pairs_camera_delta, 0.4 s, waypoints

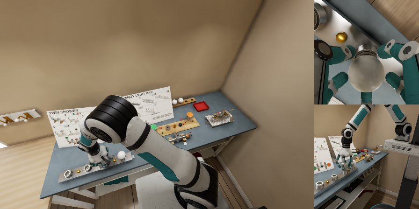R -350 363 785, 0 69 72, -100 4 -4, 60, tips 0 -38 147, 36 -12 147, 23 31 147, -22 30 146, -36 -12 147. Base. Camera 910, 0 -69 -72

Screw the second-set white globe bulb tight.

position x=+1 y=+0 z=+1 rotation rx=+0.0 ry=-5.7 rz=-6.1 grip=-1 index index_x=+0 index_y=+0 index_z=+0 middle middle_x=+0 middle_y=+0 middle_z=+0 ring ring_x=+0 ring_y=+0 ring_z=+0 little little_x=+0 little_y=+0 little_z=+0 | base forward=+0 left=+0 turn_left=+0.0
